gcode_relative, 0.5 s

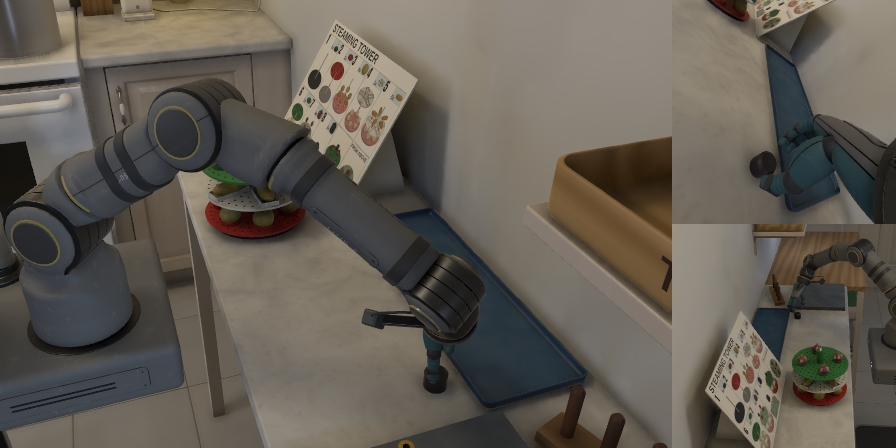R 487 -239 48, 0 0 -100, 65 76 0, 44, tips 13 11 104, 18 68 105, 3 68 105. Base. Camera 145 -779 639, 29 80 -53, 94 -34 1

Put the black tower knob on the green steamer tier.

G91 G1 X-1.2 Y0.6 Z-28.3 A0.0 B0.0 C0.0 S28.9
M100 (thumb) 0.1 7.0 0.4
M100 (index) 0.0 -10.1 0.0
M100 (middle) 0.0 -9.0 0.0
